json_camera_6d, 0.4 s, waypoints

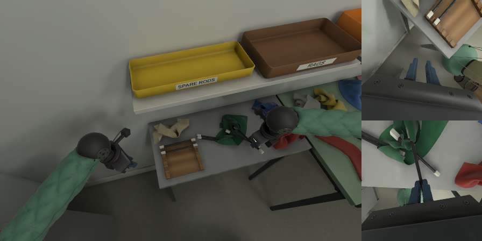R 315 100 719, -2 49 87, 87 -42 26, 7. L -194 164 672, 26 41 87, 68 56 -47, 21. Base. Camera 748, -3 -52 -85
{"right": {"position": [0.315, 0.100, 0.719], "rotation": [-0.488, -0.765, 0.421, 0.873, -0.416, 0.256], "gripper": 0.007}, "left": {"position": [-0.194, 0.164, 0.672], "rotation": [0.682, -0.719, 0.135, 0.682, 0.559, -0.471], "gripper": 0.021}, "base": [0.000, 0.000, 0.000]}

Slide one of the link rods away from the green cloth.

{"right": {"position": [0.335, 0.091, 0.731], "rotation": [-0.710, -0.592, 0.383, 0.704, -0.616, 0.353], "gripper": 0.007}, "left": {"position": [-0.099, 0.154, 0.679], "rotation": [0.802, -0.597, 0.037, 0.538, 0.693, -0.480], "gripper": 0.021}, "base": [0.000, 0.000, 0.000]}
